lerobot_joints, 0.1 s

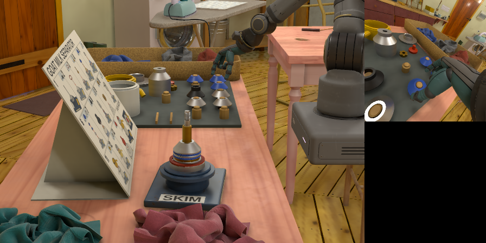R joints 109 33 56 117 -30 6 29, 365 -359 889, 35 20 -91, 51 -86 0, 44, tips 12 0 104, 12 78 105, 5 37 62. Torso joints 510. Base. Camera 466 1541 1343, 1 -95 -31, -100 -1 0
{"j1.pos": 109.2, "j2.pos": 33.2, "j3.pos": 55.5, "j4.pos": 117.0, "j5.pos": -30.5, "j6.pos": 6.1, "j7.pos": 29.3, "grip.pos": 55, "thumb_x.pos": 12.3, "thumb_y.pos": 0.5, "thumb_z.pos": 104.4, "index_x.pos": 12.3, "index_y.pos": 77.7, "index_z.pos": 105.5, "middle_x.pos": 5.1, "middle_y.pos": 36.6, "middle_z.pos": 62.1, "t1.pos": 509.6, "forward.pos": 0.0, "left.pos": 0.0, "turn_left.pos": 0.0}

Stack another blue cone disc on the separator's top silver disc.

{"j1.pos": 105.4, "j2.pos": 35.0, "j3.pos": 50.7, "j4.pos": 117.3, "j5.pos": -31.2, "j6.pos": 2.3, "j7.pos": 29.4, "grip.pos": 54, "thumb_x.pos": 12.2, "thumb_y.pos": 0.4, "thumb_z.pos": 104.4, "index_x.pos": 12.4, "index_y.pos": 77.6, "index_z.pos": 105.5, "middle_x.pos": 5.1, "middle_y.pos": 36.6, "middle_z.pos": 62.3, "t1.pos": 509.6, "forward.pos": -0.1, "left.pos": 0.0, "turn_left.pos": 0.0}
